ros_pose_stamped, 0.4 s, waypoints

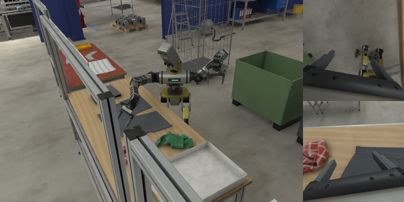R 703 -392 917, 49 -48 -72, -67 -74 4, 110. L 300 349 1049, 0 0 -100, 0 -100 0, 110. Base. Camera 2153 45 1977, -85 -12 -51, -10 99 -6
right_pose: {position: {x: 0.7030, y: -0.3920, z: 0.9166}, orientation: {x: 0.869, y: -0.326, z: 0.340, w: 0.149}}
right_gripper: {position: 0.1100}
left_pose: {position: {x: 0.3004, y: 0.3494, z: 1.0490}, orientation: {x: -1.000, y: 0.000, z: 0.000, w: 0.000}}
left_gripper: {position: 0.1100}
base: {forward: 0.0000, left: 0.0000, turn_left: 0.000}

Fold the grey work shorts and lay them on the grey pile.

right_pose: {position: {x: 0.7029, y: -0.4106, z: 0.9087}, orientation: {x: 0.849, y: -0.364, z: 0.352, w: 0.153}}
left_pose: {position: {x: 0.3003, y: 0.3494, z: 1.0490}, orientation: {x: -1.000, y: 0.000, z: 0.000, w: 0.000}}
base: {forward: -0.0001, left: 0.0001, turn_left: 0.000}
